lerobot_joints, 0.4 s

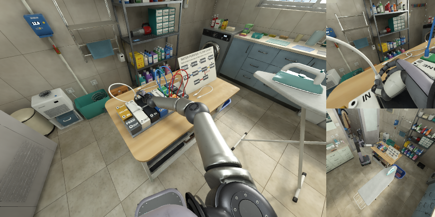R joints 87 21 62 56 1 12 1, 743 -18 859, 43 77 -47, 87 -49 0, 4, tips 15 26 91, 17 48 92, 6 38 53, -8 36 47. Torso joints 704. Base. Head -18 48. Camera 126 -25 1375, 64 -21 -74, -31 -95 0
{"j1.pos": 86.9, "j2.pos": 20.5, "j3.pos": 62.5, "j4.pos": 56.1, "j5.pos": 1.1, "j6.pos": 12.4, "j7.pos": 0.5, "grip.pos": 5, "thumb_x.pos": 15.1, "thumb_y.pos": 26.1, "thumb_z.pos": 91.2, "index_x.pos": 16.7, "index_y.pos": 47.6, "index_z.pos": 91.5, "middle_x.pos": 5.6, "middle_y.pos": 37.6, "middle_z.pos": 53.0, "ring_x.pos": -8.3, "ring_y.pos": 35.8, "ring_z.pos": 47.3, "t1.pos": 703.9, "forward.pos": 0.0, "left.pos": 0.0, "turn_left.pos": 0.0, "pan.pos": -18.0, "tilt.pos": 47.9}

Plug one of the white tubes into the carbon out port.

{"j1.pos": 84.9, "j2.pos": 20.5, "j3.pos": 65.1, "j4.pos": 55.7, "j5.pos": -2.8, "j6.pos": 13.8, "j7.pos": 0.3, "grip.pos": 0, "thumb_x.pos": 16.9, "thumb_y.pos": 47.1, "thumb_z.pos": 79.3, "index_x.pos": 19.3, "index_y.pos": 29.8, "index_z.pos": 78.8, "middle_x.pos": 5.6, "middle_y.pos": 37.8, "middle_z.pos": 53.5, "ring_x.pos": -8.2, "ring_y.pos": 35.4, "ring_z.pos": 47.6, "t1.pos": 703.8, "forward.pos": 0.0, "left.pos": -0.1, "turn_left.pos": 0.0, "pan.pos": -18.1, "tilt.pos": 47.9}
